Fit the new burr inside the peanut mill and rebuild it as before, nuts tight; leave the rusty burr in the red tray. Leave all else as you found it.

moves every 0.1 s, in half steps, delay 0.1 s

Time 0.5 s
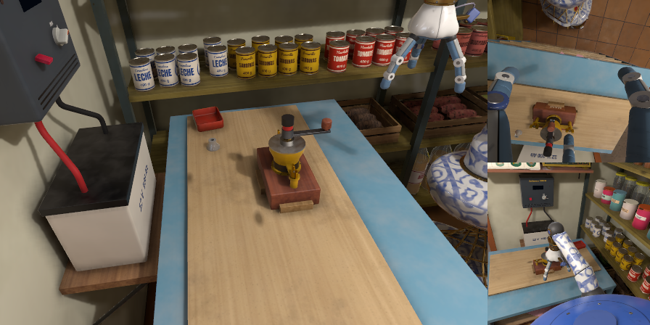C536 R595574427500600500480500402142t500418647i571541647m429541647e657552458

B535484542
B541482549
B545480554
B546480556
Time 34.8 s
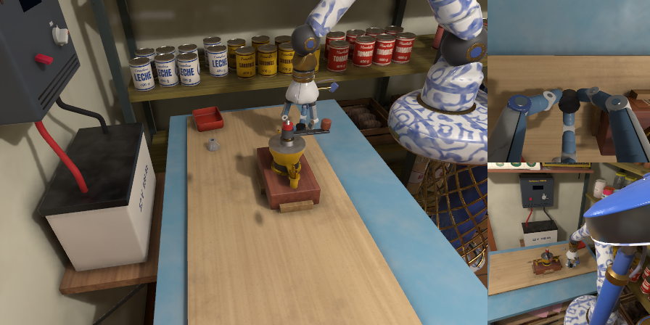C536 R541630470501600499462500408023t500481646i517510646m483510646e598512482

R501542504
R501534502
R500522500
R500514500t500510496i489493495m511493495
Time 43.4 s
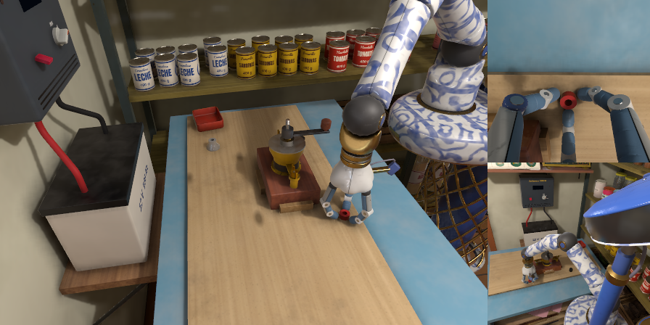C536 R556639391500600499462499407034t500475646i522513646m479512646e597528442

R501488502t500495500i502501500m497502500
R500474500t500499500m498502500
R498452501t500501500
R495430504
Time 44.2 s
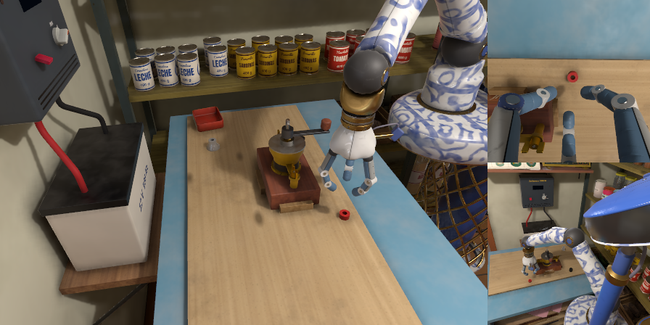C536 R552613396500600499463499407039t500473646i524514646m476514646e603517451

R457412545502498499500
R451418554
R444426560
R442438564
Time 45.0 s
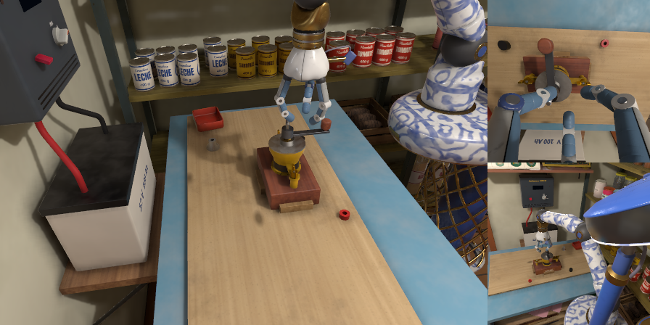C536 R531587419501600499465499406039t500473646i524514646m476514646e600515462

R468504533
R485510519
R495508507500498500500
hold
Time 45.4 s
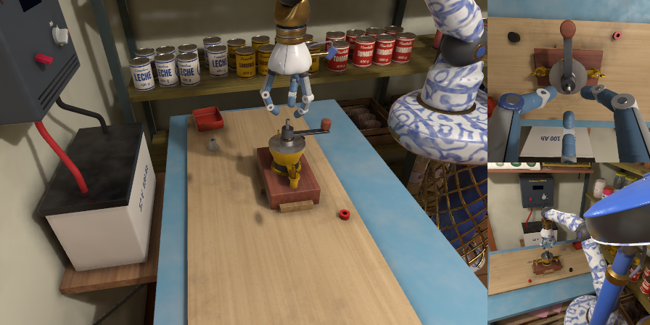C536 R525588425501600499465499406039t500473646i524514646m476514646e596517464

hold
hold
R500510500
R500524500
R500542500
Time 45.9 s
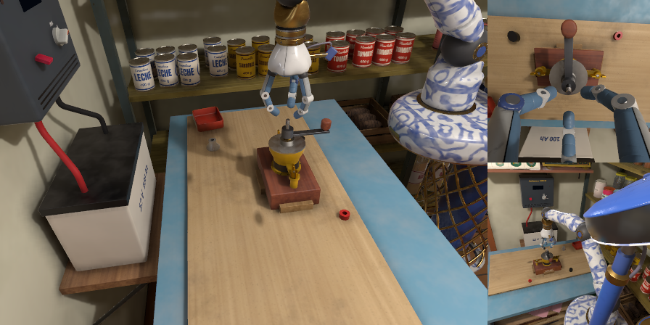C536 R525589425501600499466499406039t500473646i524514646m476514646e595517465

R500552500501500502500
R500550500
R500540500t500502500i498499500m502499500
R500528500t500504500i496498500m504498500
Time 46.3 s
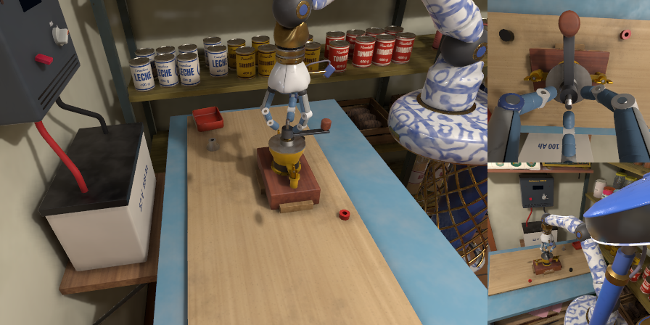C536 R525600425500600499466500406039t500473646i524514646m476514646e594519464

R500518500t500504500
Rt500504500i496498500m504498500
Rt500504500i496498500m504498500
Rt500504500i496498500m504498500
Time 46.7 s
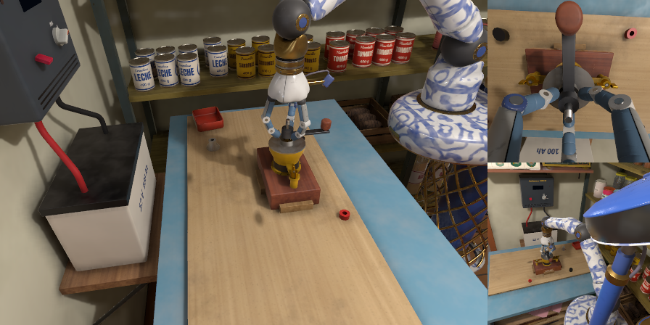C536 R525603425500600499466499406030t500477646i520512646m480512646e593520464

Rt500504500i496498500m504497500
Rt500499500i500499500m504497500
Rt500503498i496497498m504498498
Rt500510496i488493494m511494494
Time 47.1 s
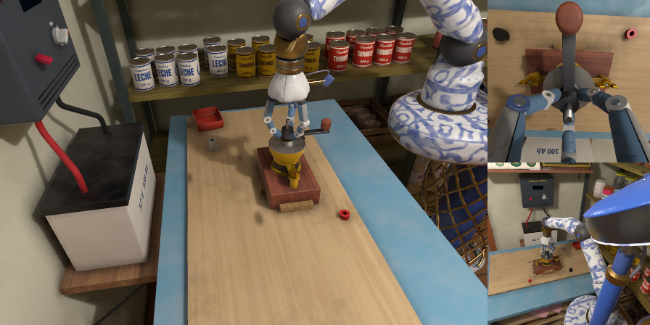C536 R525603425500600499466499406026t500479647i518511647m483510647e593520464

Rt500513495i485491492m514492492
hold
R501494502
R500486500i487491493
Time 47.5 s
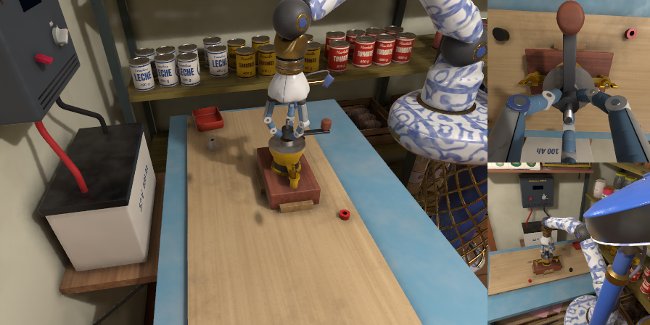C536 R525603425500600499466499406023t500480646i517511646m484510646e593519464

R500474500
R500462500i486490492m514492492
R500448500t500513494i484489491m516491491
R501440502t500515493i482488490m517490490
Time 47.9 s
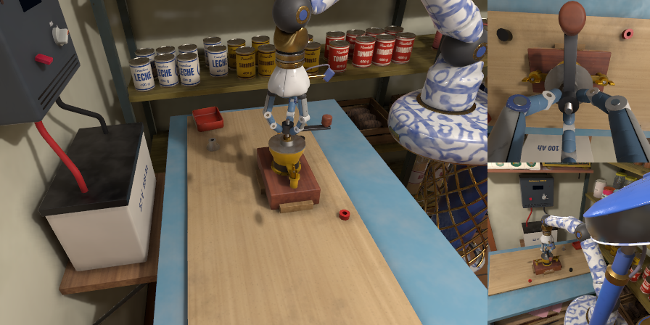C536 R525598425500600499466499406023t500480646i517511646m484509646e594519464

R501450510t500516492i481487488m518490489
R497464524m516490490
R495480552m516490491
R494492578500502497500
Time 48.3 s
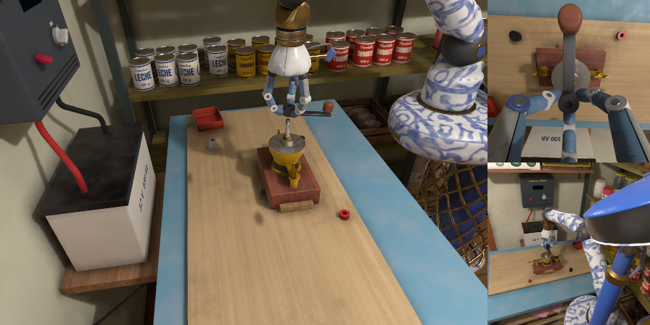C536 R525588429500600499466499406022t500480646i517510646m486509645e597515467

R492502597
R492512606500502500500
R492518609
R492522606
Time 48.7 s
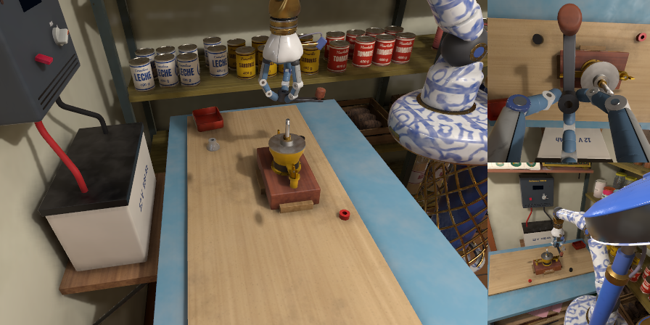C536 R523589446500600499465499406022t500480646i517510646m486509645e598513474

R492528603
R493532604502502499500
R492536603m515489492
R491542601
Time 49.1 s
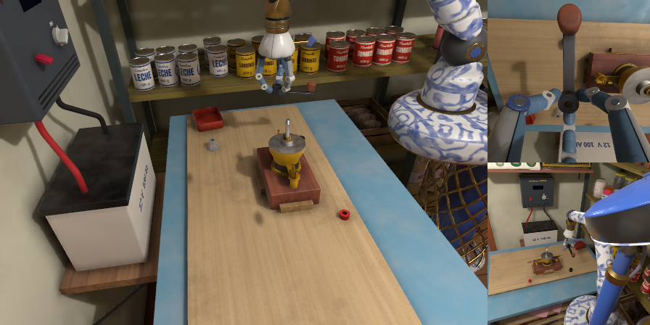C536 R522595468500600499464499407022t500480646i517510646m486509645e599512483

R492546597
R495550595500502500500
R494556593
R493562589
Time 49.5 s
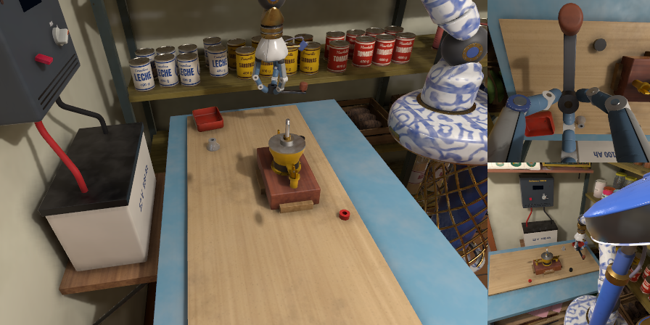C536 R520605489500600499464499407022t500480646i517510646m485509645e596514491

R494568578i482486488
R496570565503502500500
R497570551
R498566537
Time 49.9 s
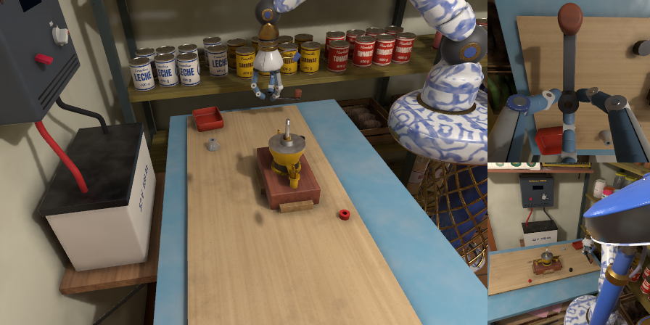C536 R518621508500600499462499407022t500480646i517509646m485509645e589522500

R498562525
R500554516500500500500
R501542507
R501532502
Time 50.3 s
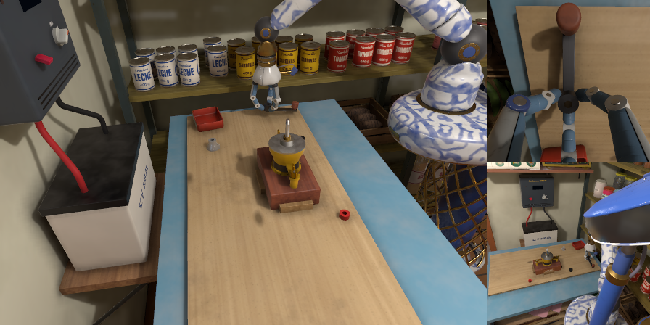C536 R518634512500600499462499407022t500480646i517509646m485509645e585528503

R500522500
R500516500t500513494i486490492m511492494
R500508500t500504498i495496498m504497498
Rt500499500i501500500m500500499
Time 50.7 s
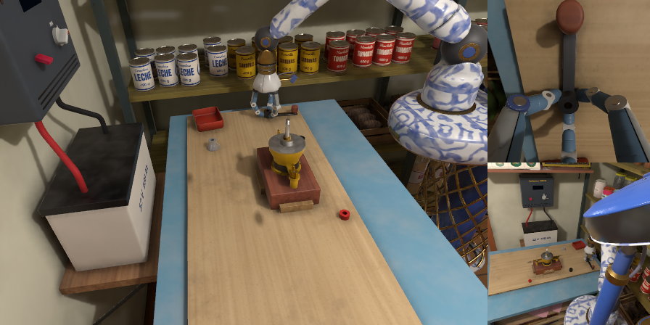C536 R518638513500600499462499407022t500480646i517510646m485509646e584530503

Rt500498500i502500500m500501499
Rt500498500i502500500m499501499
Rt500498500i502501500m499501500
Rt500495500i505503500m494503500
Rm494503501
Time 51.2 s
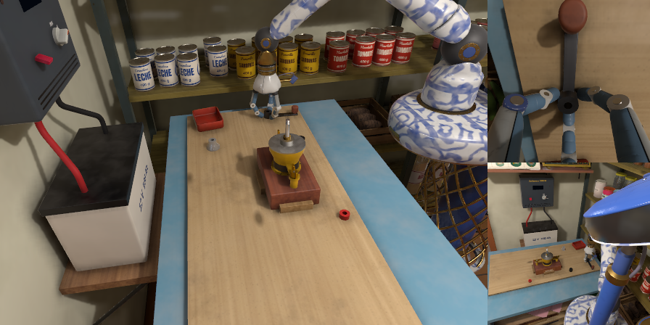C536 R518639512500600499462499407030t500476647i520511646m482510646e584530503

R500500500
R500498500m496502501
R500488500t500497500i503502500m496503500
R500474500
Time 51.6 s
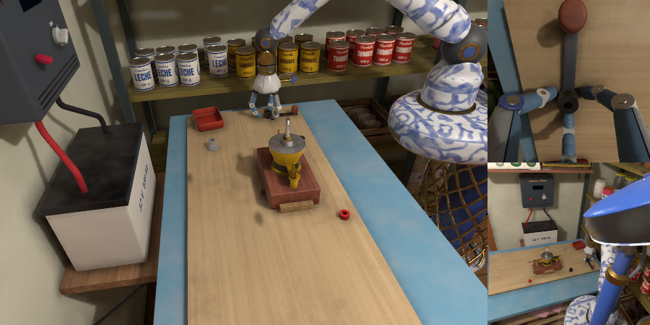C536 R518638512500600499462499407040t500472647i524514646m476514646e584530503

R500450500m497502500
R500426497
R502408485
R504402468
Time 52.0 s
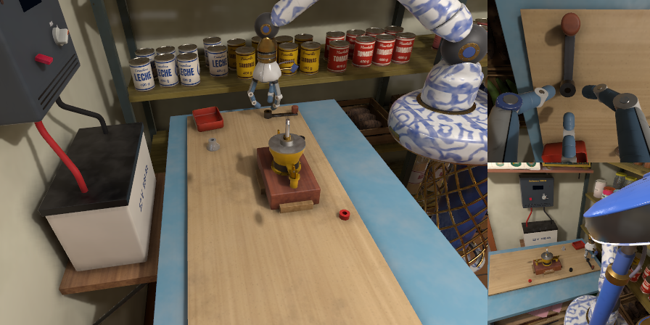C536 R518626512500600499462499407045t500470647i526515646m474515646e587525502

R503406446
R505416429
R505426418
R506434410
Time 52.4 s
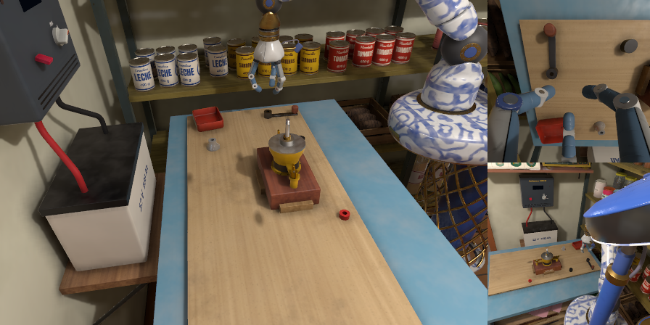C536 R519607500500600500462500407045t500470647i526515646m474515646e594517496

R508444403
R508452400
R508458397
R508462394
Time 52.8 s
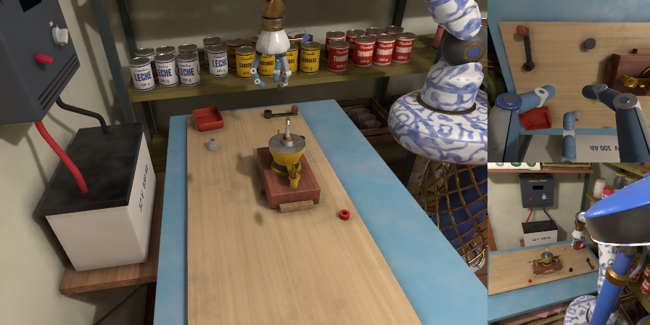C536 R521595476500600500462500407045t500470647i526515646m474515646e599512486

R508468394
R510472393
R508476391
R508480391
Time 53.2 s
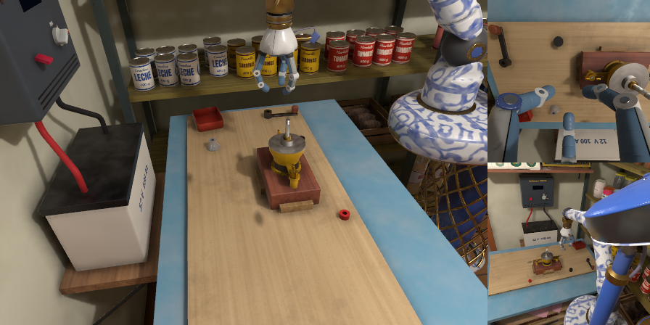C536 R523588454500600500462500407045t500470647i526515646m474515646e599512477

R508484391
R508490394
R507498411
R506504428
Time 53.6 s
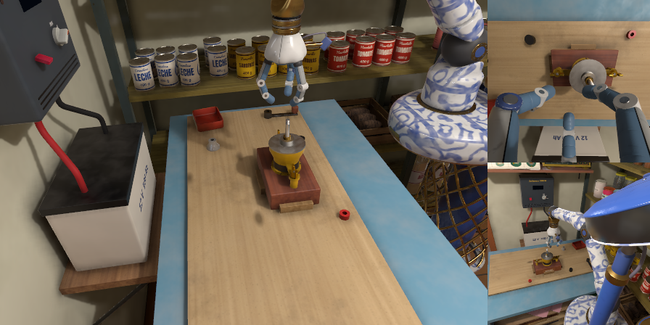C536 R524586434500600500462500407045t500470647i526515646m474515646e597514470

R503508452
R502512475
R501508492
hold
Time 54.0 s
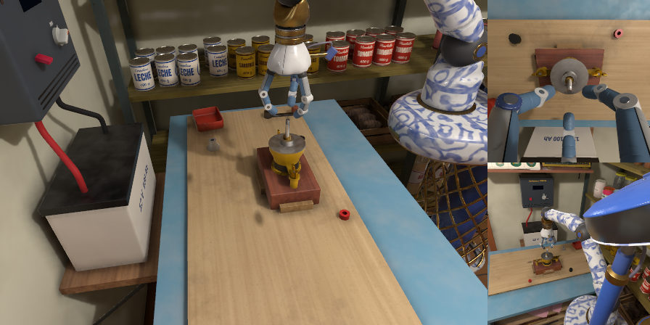C536 R525588425501600500462500407045t500470647i526515646m474515646e595517464

hold
hold
R501508502
R501520502
R500540500500502500500
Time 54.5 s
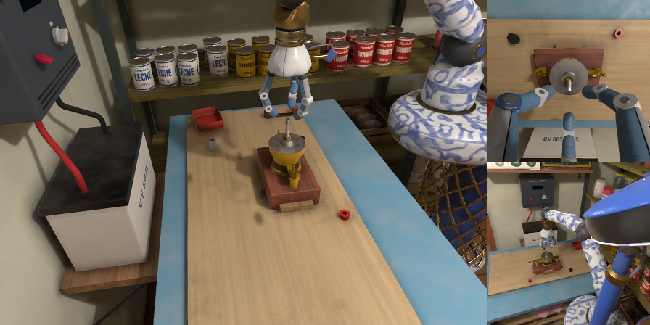C536 R525590425501600499462500407045t500470647i526515646m474515646e595518464

R500554500
R500558500
R501554502
R501546502
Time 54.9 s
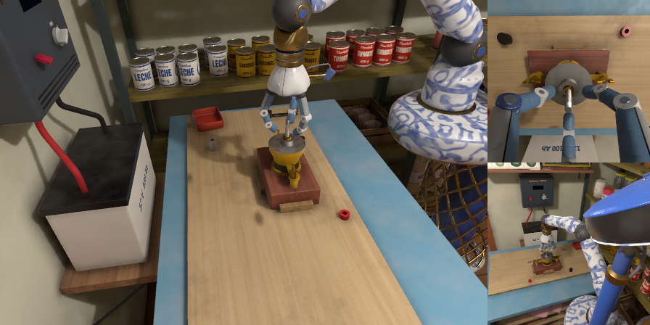C536 R525600425501600500462500408045t500470647i526515646m474515646e594519464

R500536500t500503500i498499500m502499500
R500524500t500505500i496498500m504498500
R500514500t500505500
R500506500t500505500i496498500m504498500
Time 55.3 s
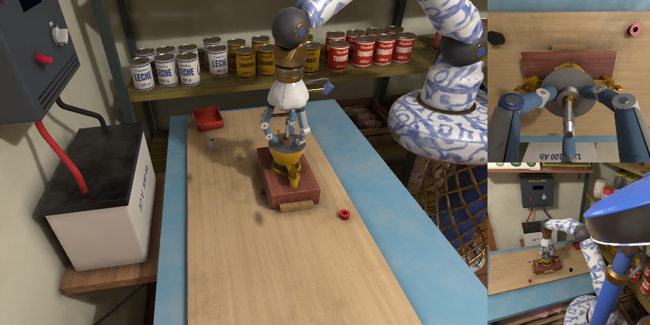C536 R525607425501600499462500408039t500473647i524514646m476514646e592521463

Rt500505500i496498500m504497500
Rt500505500i496498500
Rt500502500i496498500m504497500
Rt500499500i501500500m504498500
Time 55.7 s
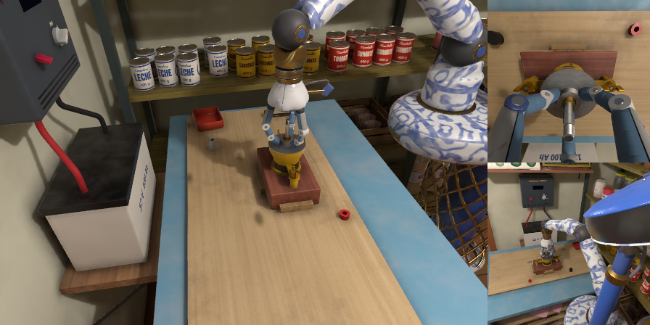C536 R525608425501600499462500408031t500478647i520512647m480512647e592521463

Rt500504498i496497498m504498498
Rt500510496i490494495m510495495
Rt500513495i485492493m513493493
Rt500510496i488493495m510494495
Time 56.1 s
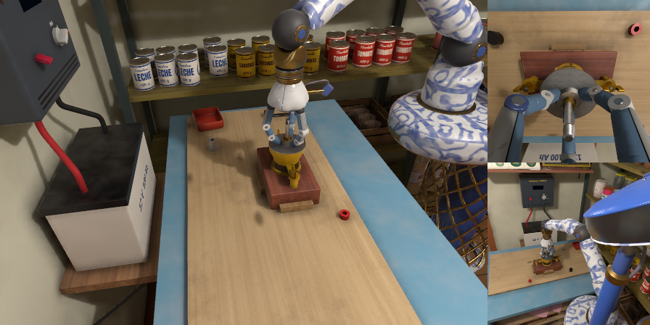C536 R525608425501600499462500408028t500479646i520512646m482511646e592521463

hold
R500494500
R500486500
R501472502
R501462502
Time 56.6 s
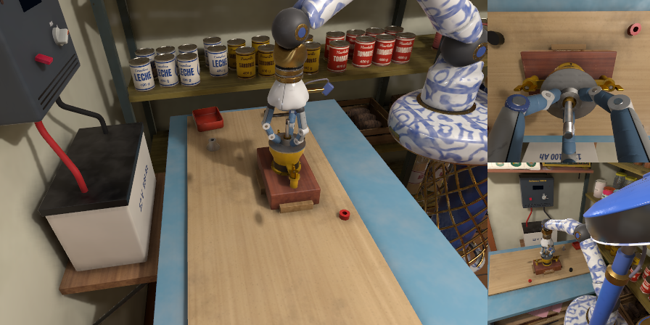C536 R525607425501600499462500408028t500479646i520512646m481511646e592521464

R500448500i488492494m510494495
R500438500t500511495i486491493m512493494
R500436500t500512495i485490492m513492493
R498442504i484490492m514491493
